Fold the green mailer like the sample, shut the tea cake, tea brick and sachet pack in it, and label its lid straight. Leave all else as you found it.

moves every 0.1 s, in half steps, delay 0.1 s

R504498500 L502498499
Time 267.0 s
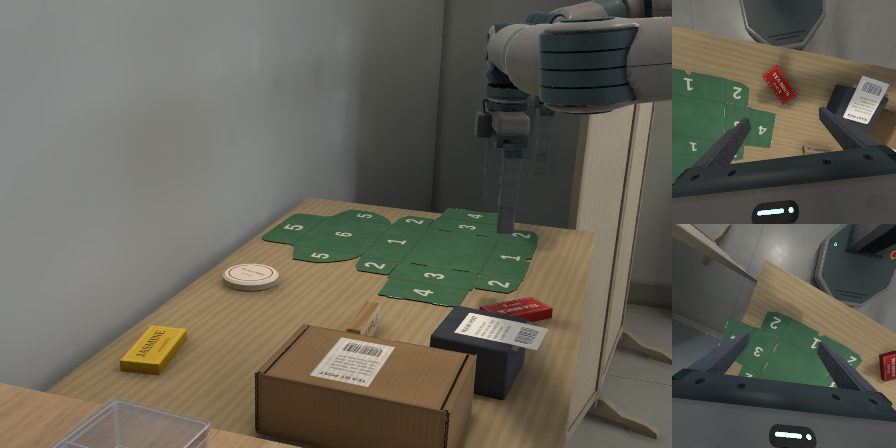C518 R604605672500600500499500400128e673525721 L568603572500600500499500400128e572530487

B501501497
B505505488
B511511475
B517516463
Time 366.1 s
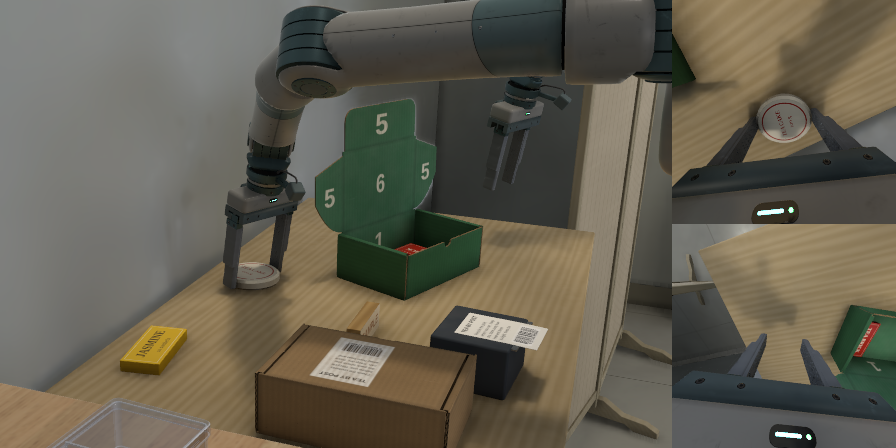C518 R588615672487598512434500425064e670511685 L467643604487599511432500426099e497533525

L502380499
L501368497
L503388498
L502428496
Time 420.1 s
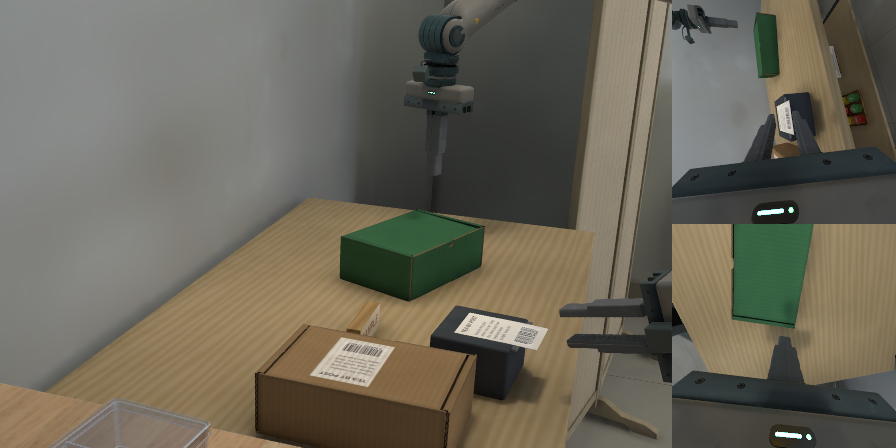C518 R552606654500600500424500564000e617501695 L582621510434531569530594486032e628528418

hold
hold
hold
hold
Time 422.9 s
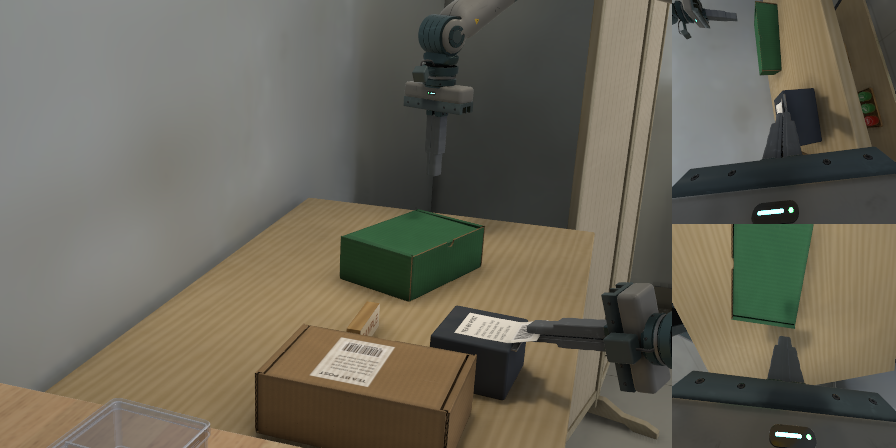C518 R552606654500600500424500564000e617501695 L572624515434528569527595487000e618534422

L523394492
Re498504497 L523382492e598418463
L518410495
L511448498
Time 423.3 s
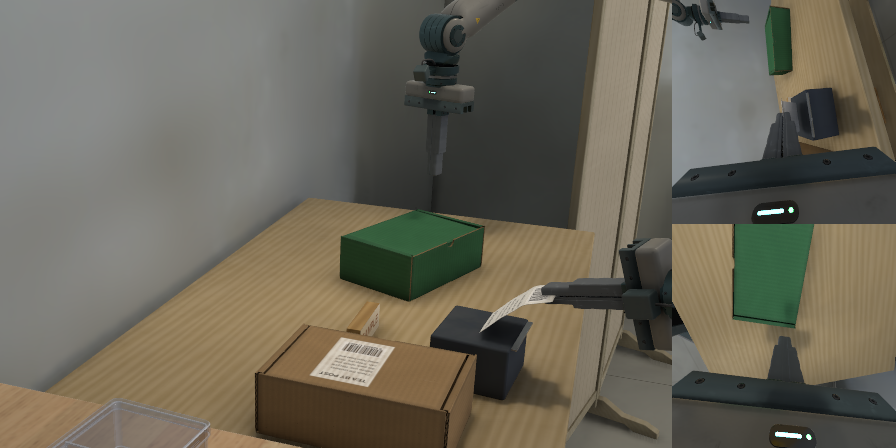C518 R552606654500600500424500564000e617500696 L575607513433529569528595487000e632523416

hold
hold
hold
hold
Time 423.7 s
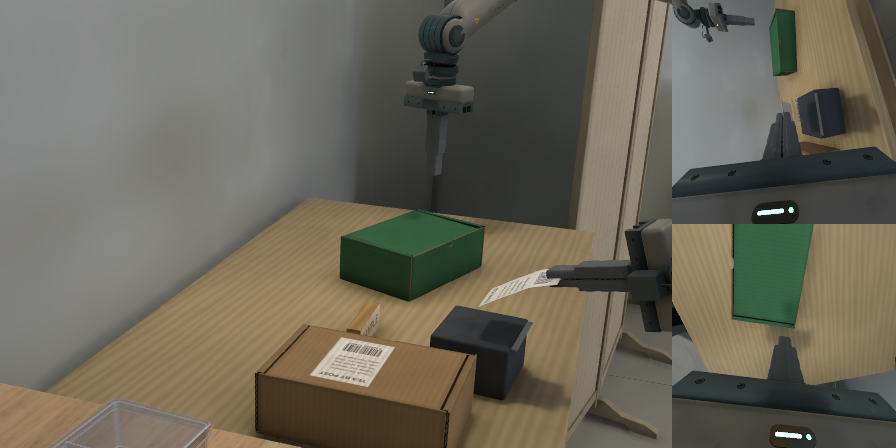C518 R552606654500600500424500564000e617501695 L575604513434529569528595487000e637518415

hold
hold
L506498501
hold
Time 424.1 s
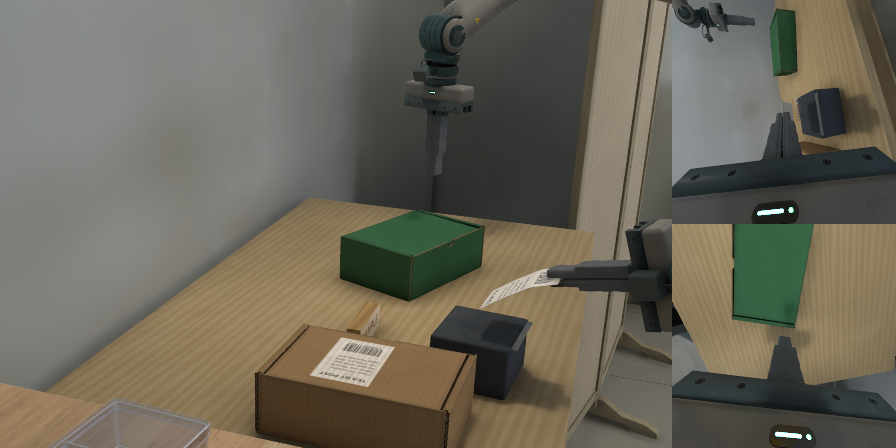C518 R552606654500600500424500564000e617501695 L576603513434529569528595487000e637518415

hold
hold
hold
L491500541500502500500
L479502582500506500500
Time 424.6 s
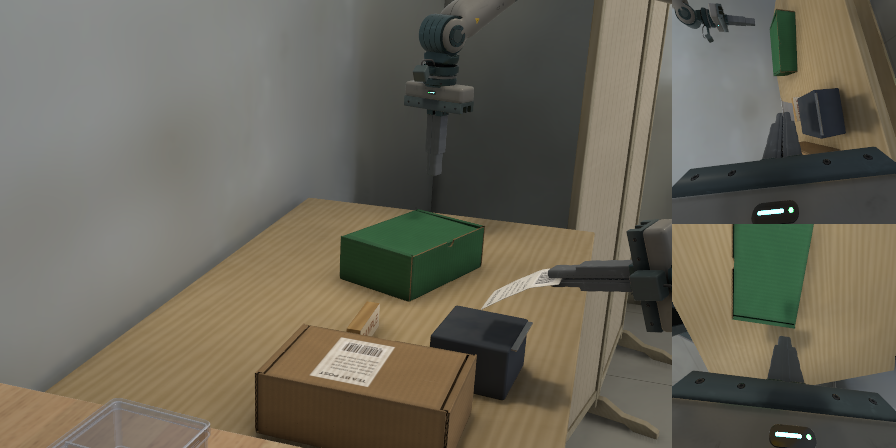C518 R552606654500600500424500564000e617501695 L576603513434529569528595487000e637518415

L470502615500508500500
L466502624500508500500
L468502628500510500500
L470502627500510500500e394566557
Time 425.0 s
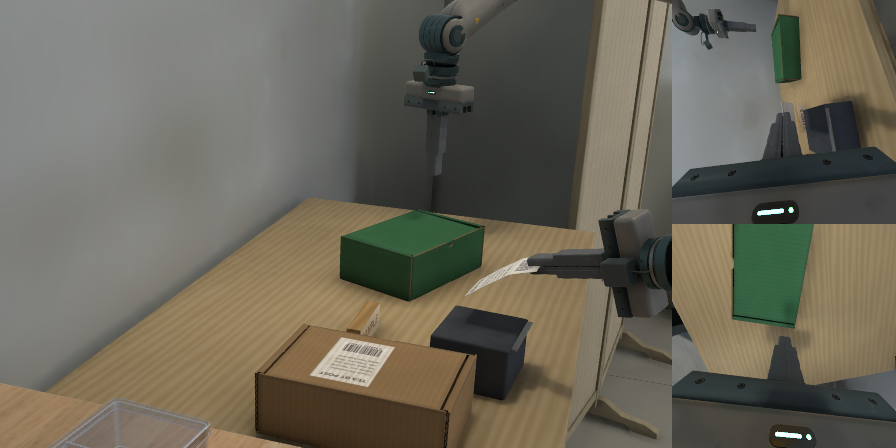C518 R552606654500600500424500564000e617501695 L571604528436529571527595486000e626527419

L470500627500510500500
L467500626498508501500
L467502626498508501500
L468502628500508500500
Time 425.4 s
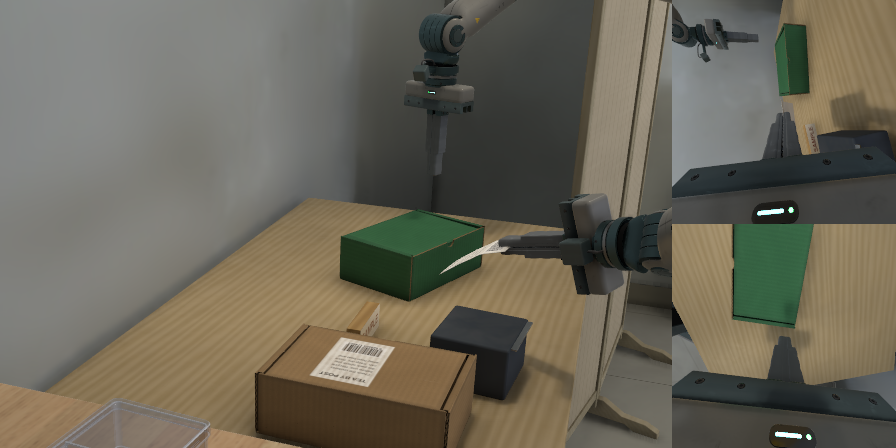C518 R552606654500600500424500564000e617500695 L565605549440529575527595485000e608538428

L467502626500510500500
L469500625500510500500
L469500625500510500500
L469502625500508500500e409522609
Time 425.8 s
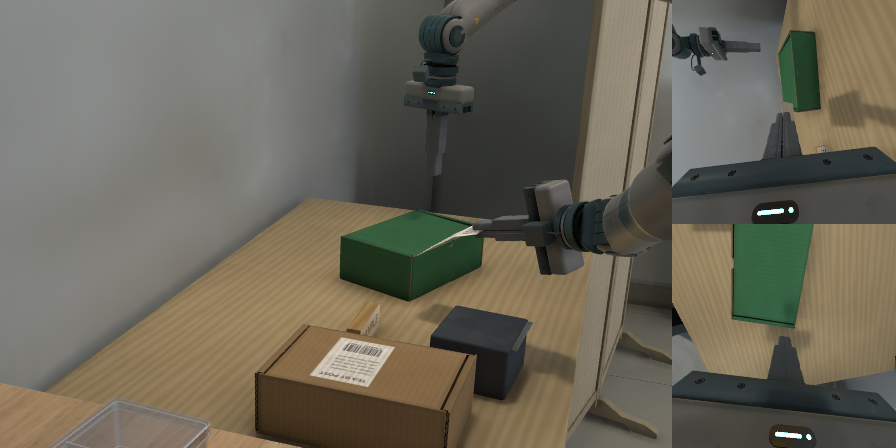C518 R552606654500600500424500564000e617500695 L558606573445529578526595483000e588548447

L467500626500508500500e413516616
L468500628498508501500e420512616
L468502628498510501500
L467502626500510500500
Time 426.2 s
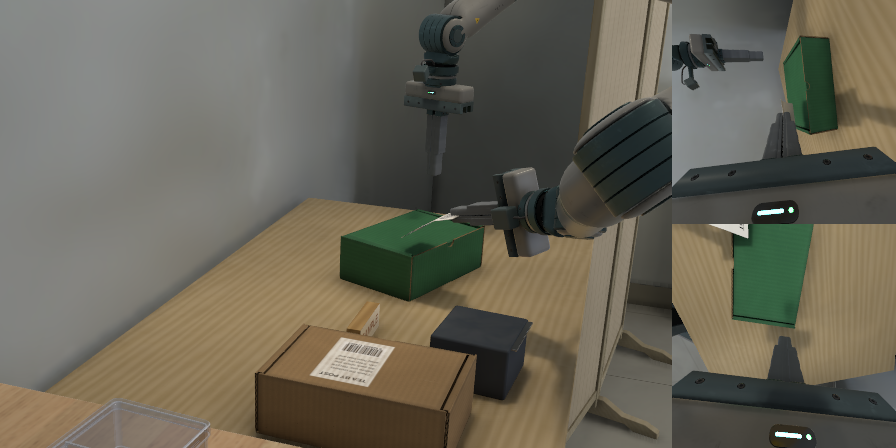C518 R552606654500600500424500564000e617500695 L552606594449529581525595482000e575551466

L469502625500510500500e434488626
L470500619500508500500
L479498585
hold
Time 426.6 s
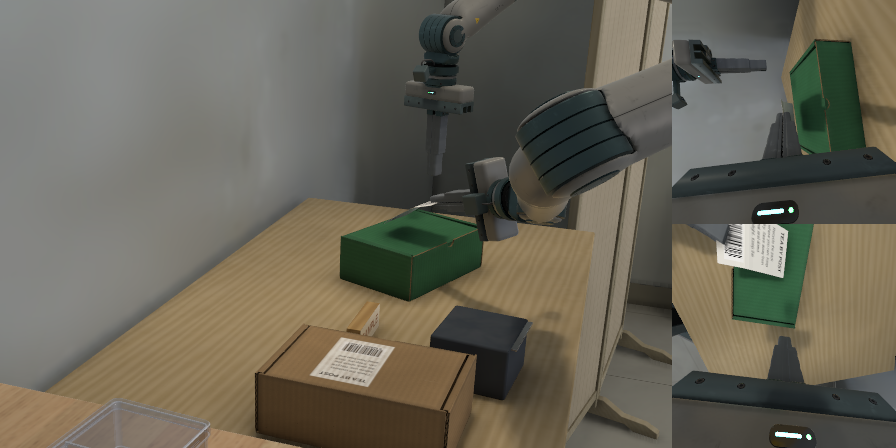C518 R552606654500600500424500564000e617500695 L547607612453528584524595481000e567550480

hold
L503498501
hold
hold
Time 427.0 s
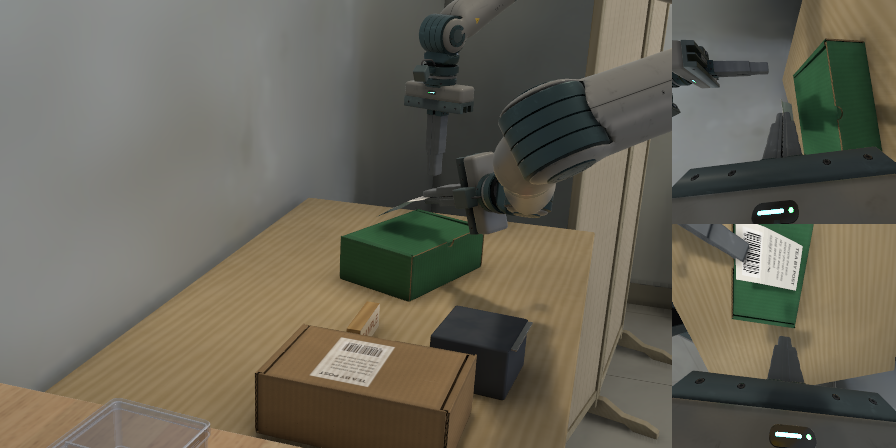C518 R552606654500600500424500564000e617500695 L546607617454529584524595480000e565549486

hold
L503512501
L504524500
L506530498
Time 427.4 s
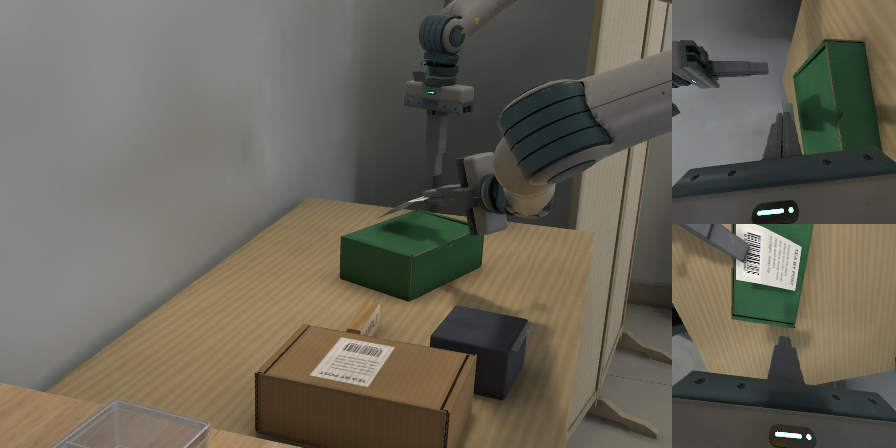C518 R552606654500600500424500564000e617500695 L546607618454529584523595480000e565549486

L506530498
L509528496
R500500496 L512532492
R479508471 L514534489
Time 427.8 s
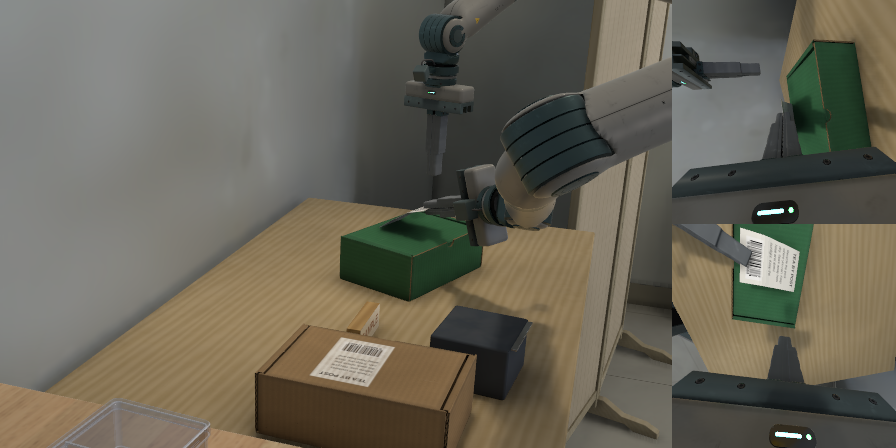C518 R552606654500600500424500564000e617500695 L547613617454529584524595480000e567555486

R456518440 L514534489
R438526419 L512534490
R431530409 L509530492500500500510
R430530407 L507516496500500500509
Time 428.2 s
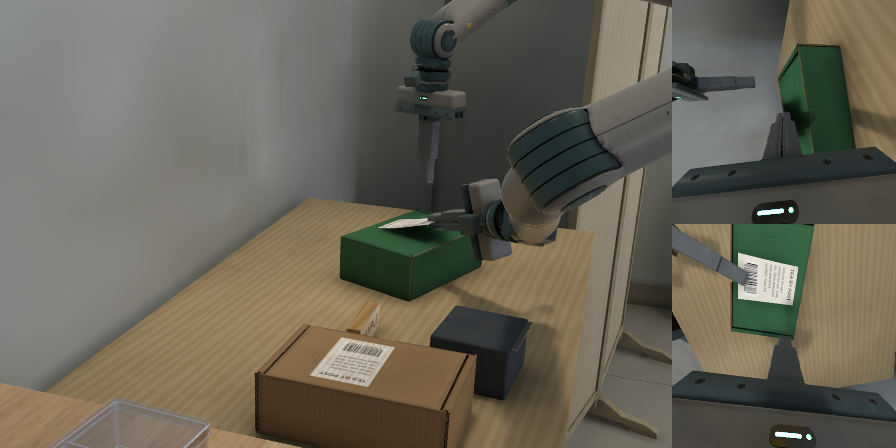C518 R544609645501600500423501564000e608506684 L549619615453529584524595480000e569559485

R435534411 L507498496
R447554429 L518486488
R463570450 L534480476
R481560474 L554486458
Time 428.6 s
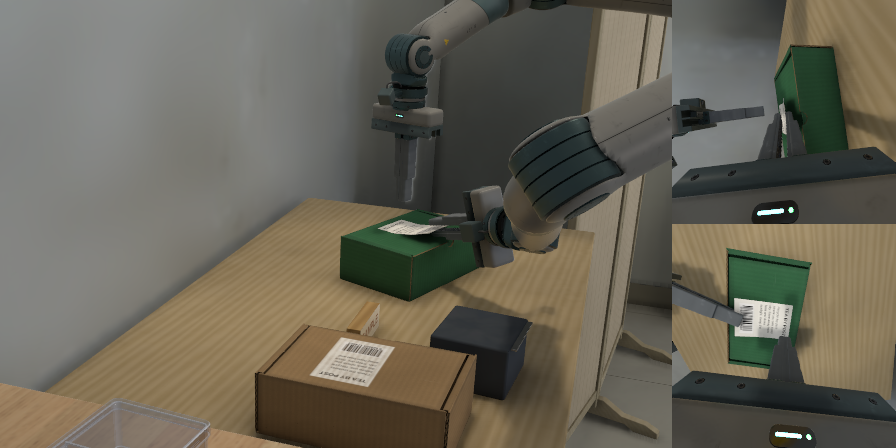C518 R535615632501600500424501564000e602513672 L549620614453529584524595481009e569559485

R493536490 L567498445
R499518498 L556534454
R503514501 L536562474e523540488
R503514501 L506568498
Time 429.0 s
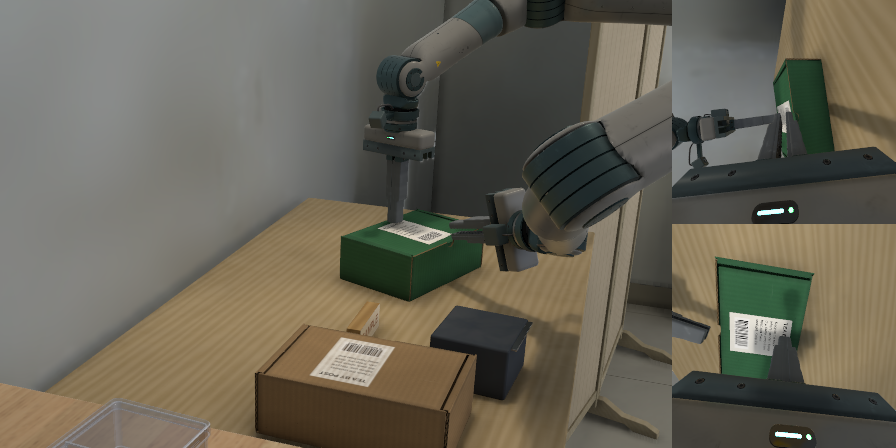C518 R532623629501600500424501564000e600520667 L558620607453529584524595480009e572560478

R504512500 L490552514
R520508487 L486528516
R536506472
R554508458500500500500
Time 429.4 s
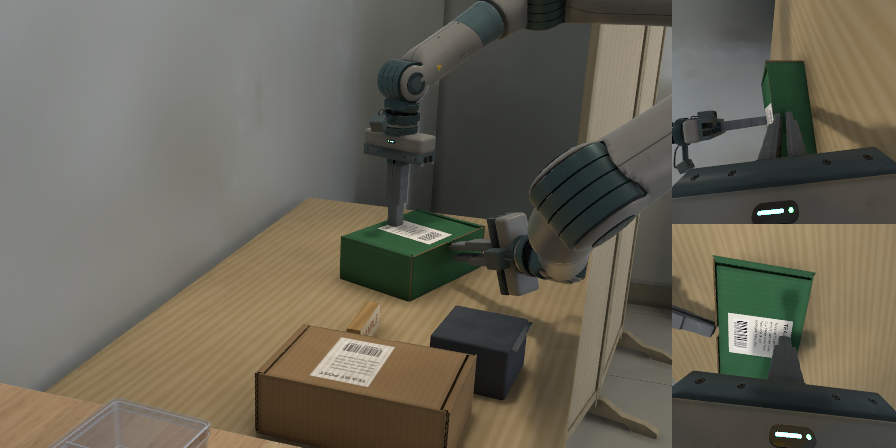C518 R533624628499600500424500565000e600519667 L558630607454529584523595481009e574566480

R563508450
R564508449
R563508450e498486494
R563508450
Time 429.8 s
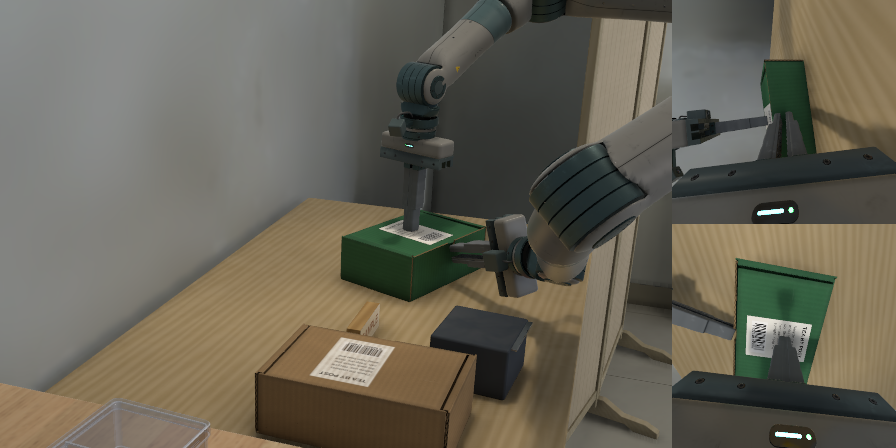C518 R540625622498600501424498564000e600516668 L558630607453528584523595481009e574566480

R561508451
R547506465
hold
hold
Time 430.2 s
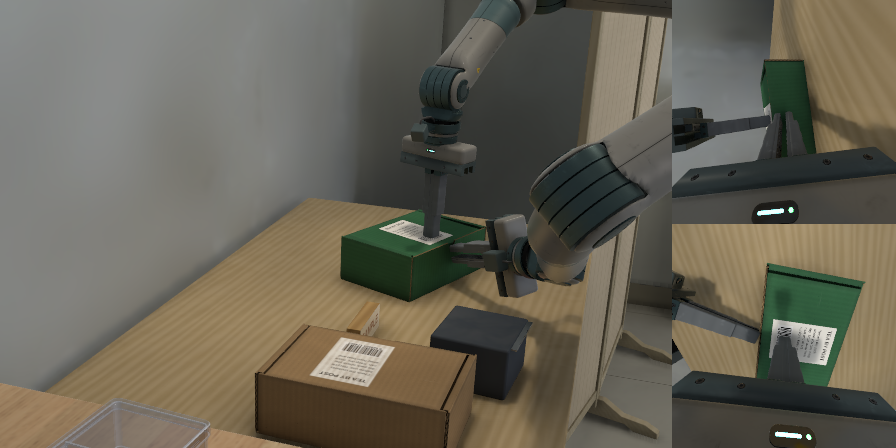C518 R548625615498600501424498564000e600513667 L558630607453528584523595481009e574566480

R511506495
hold
hold
R512468500 L519492485
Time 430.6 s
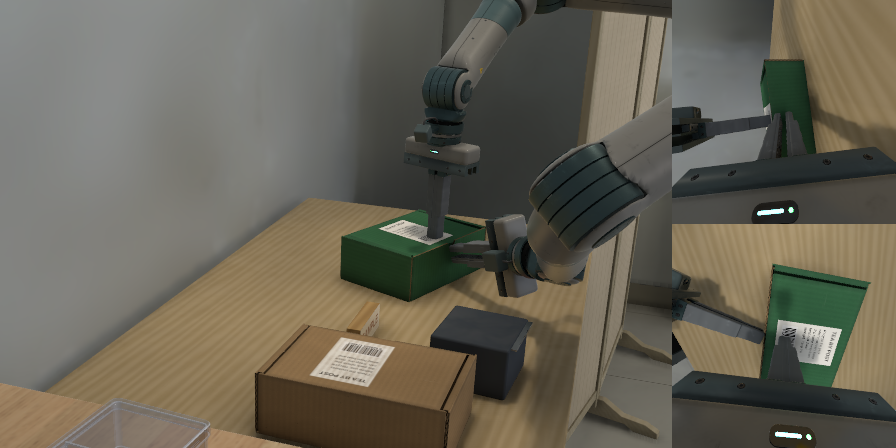C518 R549625614499600501424498564000e600513667 L558630607453528584523595481009e574566480

R519436507498500497540 L535480466
R528416532499500498540 L520456442
R549422554500500500540 L490432426498500501540
R563438571500500500530 L461416418500500500540
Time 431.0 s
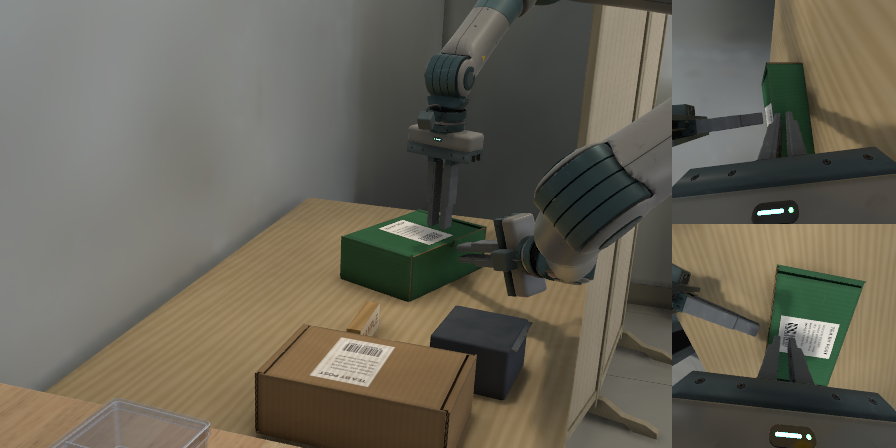C518 R551618615500600500423500564030e602507670 L561627603453529584524595480009e576565475

R568448580e550446582 L451414420500502500537
R570454583e555450581 L463436443
R569456577e556456576
R550468556e542472554 L496486491
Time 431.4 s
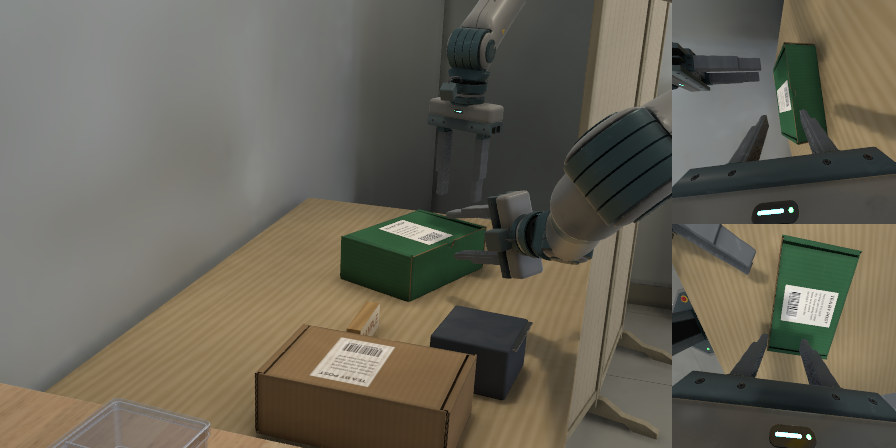C518 R563607629499600500423499564060e612495687 L554614589454529584524595480060e579550459

R530482531e523486528
hold
hold
hold
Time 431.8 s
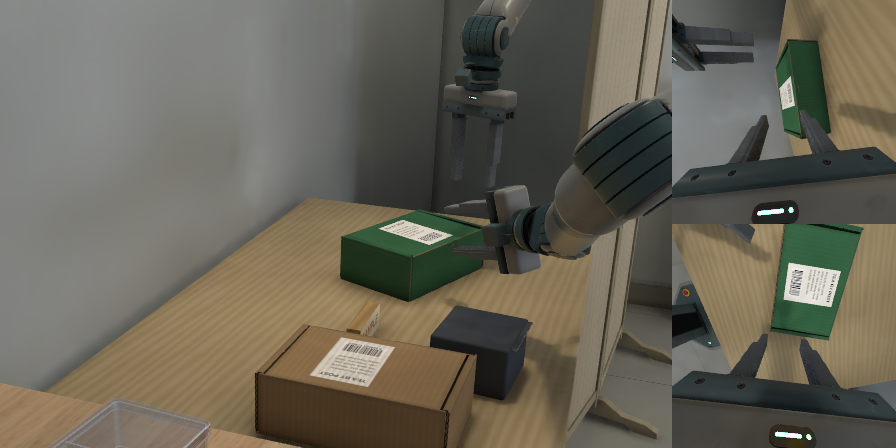C518 R568604635499600500423500564060e615493690 L553613588454529584524595480060e579550459

hold
hold
hold
hold
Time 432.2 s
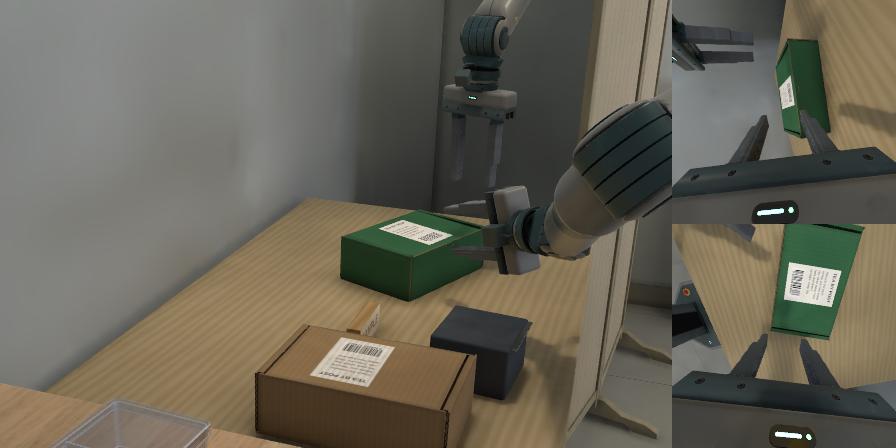C518 R568604634500600500423500564060e615493690 L553613588454529584523595480060e579550459

hold
hold
hold
hold
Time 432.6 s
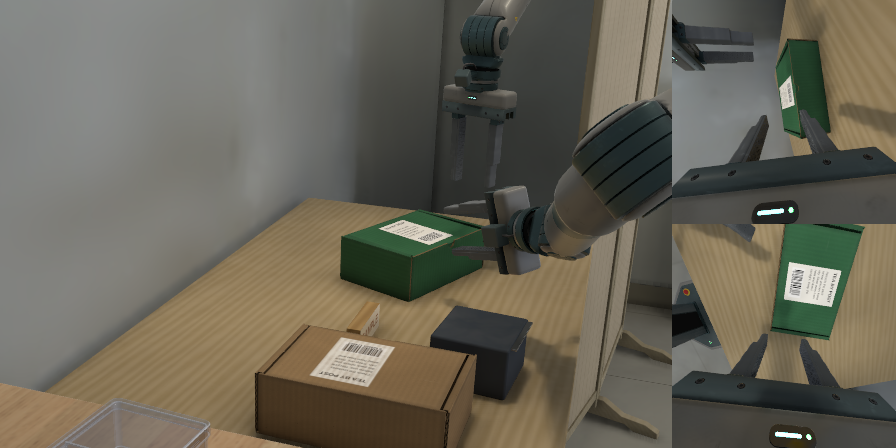C518 R568604634500600500423500564060e615493690 L553613588454529584524595480060e579550459

hold
hold
hold
hold
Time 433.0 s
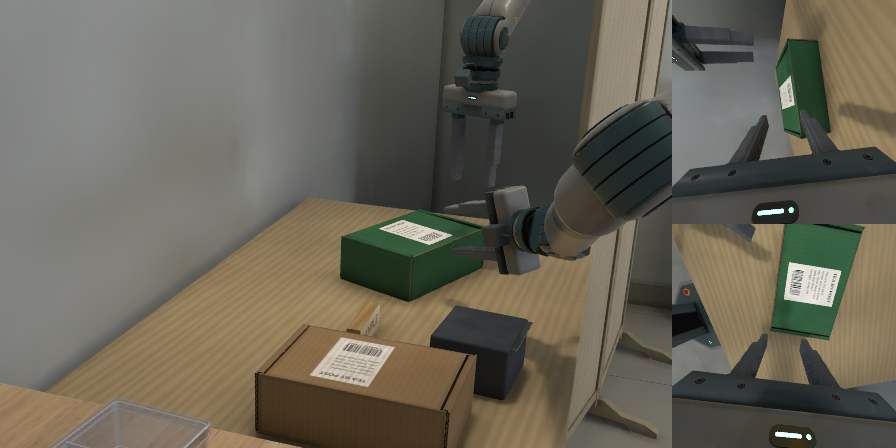C518 R568604634500600500423500564060e615493690 L553613588454529584523595480060e579550459

done
